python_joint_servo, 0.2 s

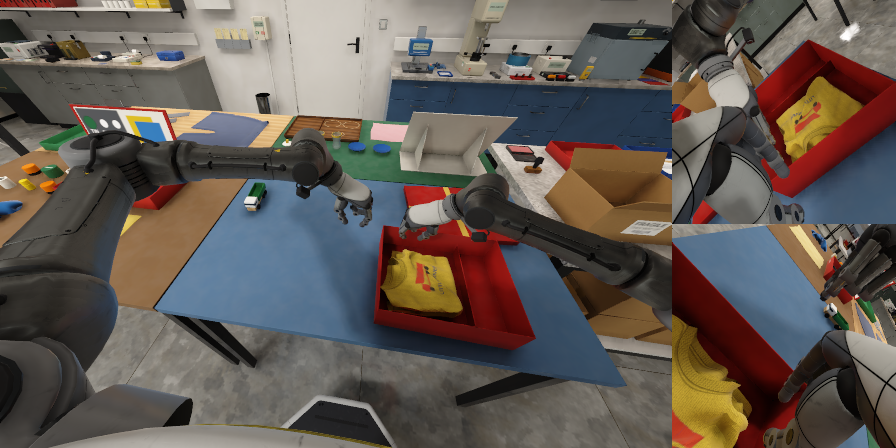R joints 50 58 -54 117 79 -54 -30, 605 -150 115, 24 -1 -97, 3 100 0, 17, tips 15 27 134, 17 74 136, 7 47 80, -11 43 71. L joints 75 52 -72 117 90 -50 -16, 573 28 183, 10 -1 -99, 4 100 0, 17, tips 15 -27 134, 17 -74 135, 6 -47 81, -11 -44 71. Torso joints 746. Base. Head 9 46. Camera 136 11 626, 69 10 -72, 15 -99 0
right.servo_j([0.872, 1.013, -0.941, 2.041, 1.371, -0.950, -0.524])
right.gripper.move(0.017)
right.move_thumb(0.015, 0.027, 0.134)
right.move_index(0.017, 0.074, 0.136)
right.move_middle(0.007, 0.047, 0.080)
right.move_ring(-0.011, 0.043, 0.071)
left.servo_j([1.305, 0.911, -1.250, 2.044, 1.572, -0.865, -0.285])
left.gripper.move(0.017)
left.move_thumb(0.015, -0.027, 0.134)
left.move_index(0.017, -0.074, 0.135)
left.move_middle(0.006, -0.047, 0.081)
left.move_ring(-0.011, -0.044, 0.071)
torso.move(0.746)
base.move(0.000, 0.000, 0.000)
head.move(0.149, 0.799)

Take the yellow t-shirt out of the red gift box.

right.servo_j([0.855, 0.995, -0.953, 2.015, 1.380, -0.943, -0.542])
right.move_index(0.016, 0.074, 0.135)
right.move_middle(0.006, 0.047, 0.080)
left.move_index(0.016, -0.075, 0.135)
left.move_ring(-0.011, -0.043, 0.072)
head.move(0.148, 0.799)
